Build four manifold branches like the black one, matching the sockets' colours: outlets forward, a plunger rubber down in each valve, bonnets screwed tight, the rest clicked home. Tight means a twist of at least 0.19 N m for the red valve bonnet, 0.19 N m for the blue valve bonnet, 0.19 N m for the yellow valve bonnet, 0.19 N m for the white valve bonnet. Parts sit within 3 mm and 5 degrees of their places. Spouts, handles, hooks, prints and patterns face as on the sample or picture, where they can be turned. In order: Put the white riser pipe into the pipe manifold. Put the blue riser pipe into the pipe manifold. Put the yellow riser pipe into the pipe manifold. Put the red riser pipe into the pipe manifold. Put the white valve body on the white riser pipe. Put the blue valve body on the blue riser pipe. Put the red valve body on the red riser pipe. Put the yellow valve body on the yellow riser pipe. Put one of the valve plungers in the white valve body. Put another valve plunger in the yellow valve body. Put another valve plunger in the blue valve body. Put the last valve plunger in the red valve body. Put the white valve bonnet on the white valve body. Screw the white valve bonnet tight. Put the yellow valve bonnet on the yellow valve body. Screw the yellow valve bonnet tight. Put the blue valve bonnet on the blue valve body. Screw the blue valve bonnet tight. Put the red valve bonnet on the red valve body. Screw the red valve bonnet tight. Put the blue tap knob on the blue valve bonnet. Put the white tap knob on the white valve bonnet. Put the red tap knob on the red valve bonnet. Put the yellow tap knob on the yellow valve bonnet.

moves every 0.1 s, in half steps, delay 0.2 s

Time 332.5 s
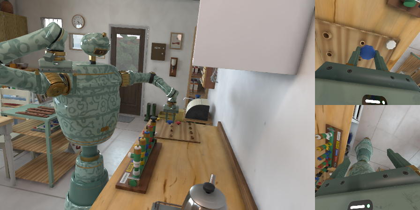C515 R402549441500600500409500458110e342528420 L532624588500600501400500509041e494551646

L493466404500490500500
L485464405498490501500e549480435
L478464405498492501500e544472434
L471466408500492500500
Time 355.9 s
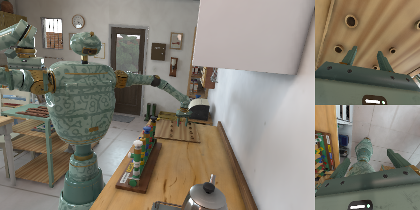C515 R372549445500600500403500475110e309528435 L561645630500600501403500474060e498555632

B497505504
B493513510
B489521516
B487526520
B486527522
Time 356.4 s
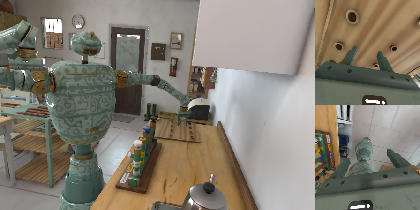C515 R375549448500600501404500473110e314529439 L561644637500600501404500472060e497555640

B487525520
B490520515
B494511508
hold
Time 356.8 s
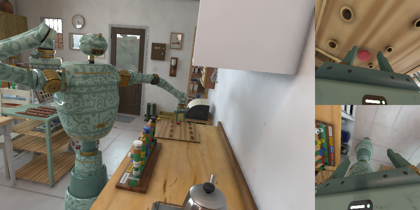C515 R385548461500600500406500467110e324528446 L559645661500600501406500466060e496555658

hold
hold
hold
hold
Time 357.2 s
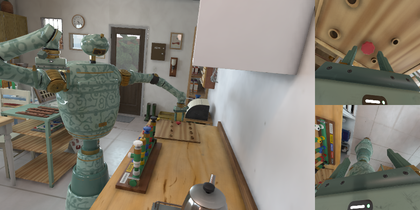C515 R386549462500600500406500466110e325528447 L558645663500600501406500465060e495555659

hold
hold
hold
hold
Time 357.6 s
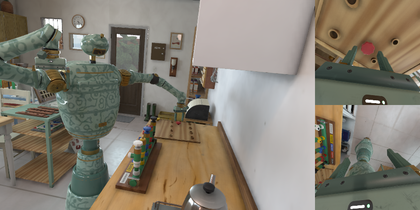C515 R386549462500600500406500466110e325528447 L559645664500600501406500465060e495555660

hold
L499520503
L498538501500498500500
L500534500
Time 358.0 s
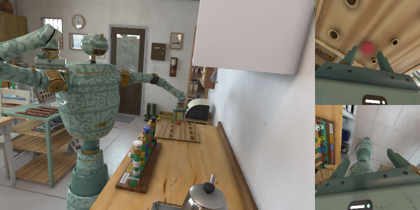C515 R386549462500600500406500466110e325528447 L559645664500600501406500465060e496556659

L501520502
L498510501
L500504500
hold
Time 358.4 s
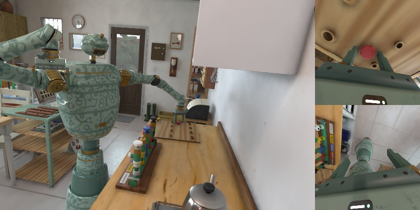C515 R386549462500600500406500466110e325528447 L558652664499600501406500465060e498558656

hold
L500498500500500500460
L498498501500500500460
L498500501500500500460
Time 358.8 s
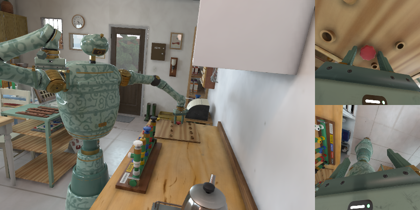C515 R386549462500600500406500466110e325528447 L558652664500600501406500465060e498558656

L500500500500500500490
L500500500500500500490
L500500500500500500490
hold
hold
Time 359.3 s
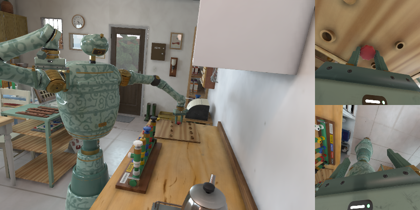C515 R386549462500600500406500466110e325528447 L558652664500600501406500465041e498558656

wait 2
L500476500
L499448498
L494430492
L488422481500502500500
L480424456
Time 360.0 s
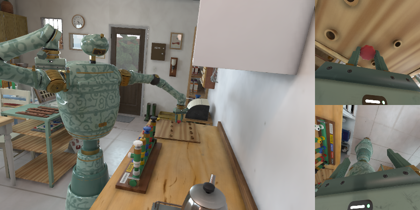C515 R386549462500600500406500466110e325528447 L558645663500600501406500465041e494554661

L470430432498502501500
L461446416
L458460407498504501500
L457468405
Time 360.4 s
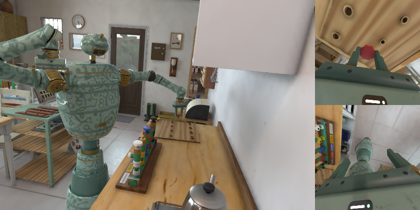C515 R386549462500600500406500466110e325528447 L553629652501600501406501466041e486549668

L456470403499502503500
L455472402499504503500e507508497
L455472402
L455472402499502503500
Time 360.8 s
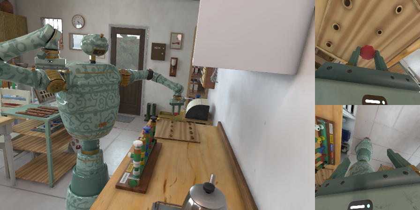C515 R386549462500600500406500466110e325528447 L544622631501600501405501468041e485548669

L453472402499504503500
L455472402
L456470403
L456470403501502502500
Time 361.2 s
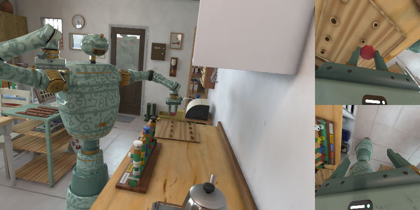C515 R386549462500600500406500466110e325528447 L535615610501600500405501470041e490550664

L456470403501504502500
L456470403498504501500
L457470405498504501500
L457470405e550502427
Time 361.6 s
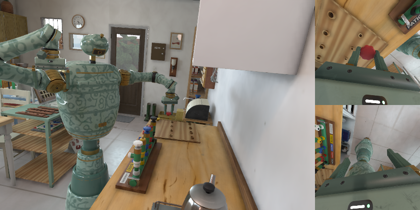C515 R386549462500600500406500466110e325528447 L525609588500600501404501472041e500552654

L457470405500502500500e548496422
L457470405500502500500e544492417
L457470405498502501500
L457470405498504501500
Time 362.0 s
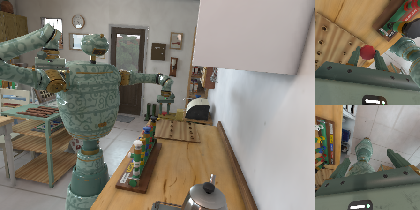C515 R386549462500600500406500466110e325528447 L516602567501600501403501474041e511552636

L457470405
L457470405500502500500
L457474405500504500500
L457486405498504501500
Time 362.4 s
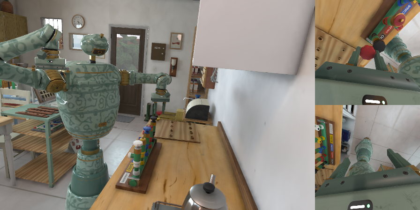C515 R386549462500600500406500466110e325528447 L507596546500600501403500476041e517547614

L459504411
L472528438498502501500
L487544469
L496532491
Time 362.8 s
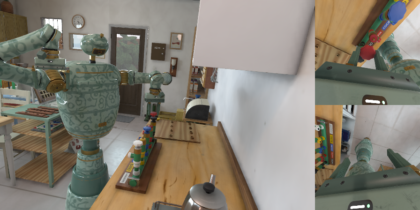C515 R386549462500600500406500466110e325528447 L498594526500600501402500478041e517546594

hold
hold
hold
L500510500
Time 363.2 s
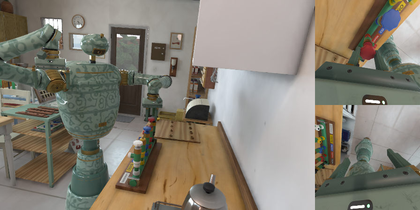C515 R386549462500600500406500466110e325528447 L497600524500600500402500478041e517549593

L500520500
L498520501
L498516501
hold
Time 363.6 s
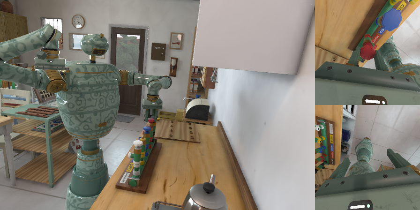C515 R386549462500600500406500466110e325528447 L497603523500600500402500478041e517551593

hold
hold
L501512502e499514498
L501526502e499524498
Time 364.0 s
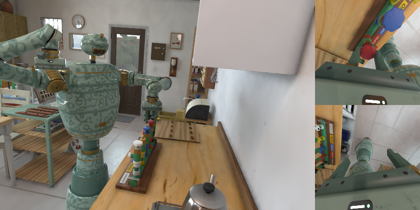C515 R386549462500600500406500466110e325528447 L497604523500600500402500479041e517552593

L500530500e499526503
L500534500
L501536502
hold
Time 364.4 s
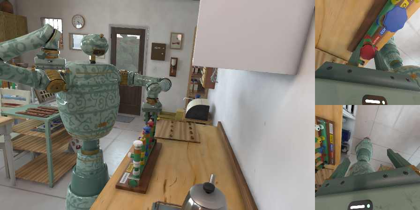C515 R386548462500600500406500466110e325528447 L497606523501600500402501478041e517555593

hold
hold
L501516502
L501500502
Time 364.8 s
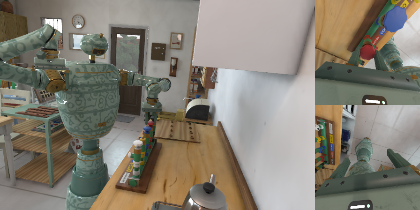C515 R386549462500600500406500466110e325529447 L497606523500600500402500478041e517555593

L500496500
hold
hold
hold
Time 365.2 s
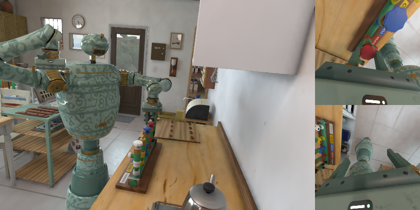C515 R387549462500600500406500466110e325528447 L497606523500600500402500478041e517554593

L500496500500500500519
hold
hold
L499500503
